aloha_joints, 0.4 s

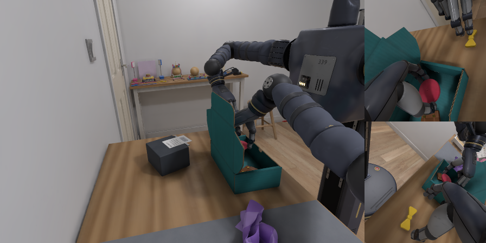R joints 103 77 -112 133 115 -55 -51, 326 -198 93, 0 0 -100, -10 99 0, 81, tips 15 -1 124, 24 94 125, 7 95 125, -10 40 66, -21 39 59. L joints 62 32 -74 135 44 -84 51, 377 2 78, 0 0 -100, -73 68 0, 50, tips 15 -12 124, 24 -77 125, 6 -77 125, -10 -43 55, -22 -42 51. Torso joints 623. Base. Camera 674 576 413, -18 -91 -37, -97 22 -7
[1.076, 0.554, -1.287, 2.350, 0.764, -1.464, 0.893, 0.52, 0.015, -0.012, 0.124, 0.024, -0.077, 0.125, 0.006, -0.077, 0.125, -0.010, -0.043, 0.055, -0.022, -0.042, 0.051, 1.800, 1.338, -1.958, 2.314, 1.999, -0.954, -0.896, 0.84, 0.015, -0.001, 0.124, 0.024, 0.094, 0.125, 0.007, 0.095, 0.125, -0.010, 0.040, 0.066, -0.021, 0.039, 0.059, 0.623, 0.000, 0.000, 0.000]

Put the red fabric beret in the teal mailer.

[0.974, 0.576, -1.360, 2.306, 0.621, -1.372, 0.869, 0.37, 0.015, -0.025, 0.123, 0.023, -0.072, 0.125, 0.006, -0.071, 0.124, -0.010, -0.043, 0.055, -0.021, -0.042, 0.051, 1.800, 1.338, -1.958, 2.314, 1.999, -0.954, -0.896, 0.84, 0.015, -0.001, 0.124, 0.024, 0.095, 0.125, 0.007, 0.095, 0.125, -0.010, 0.040, 0.066, -0.021, 0.039, 0.059, 0.623, 0.000, 0.000, 0.000]
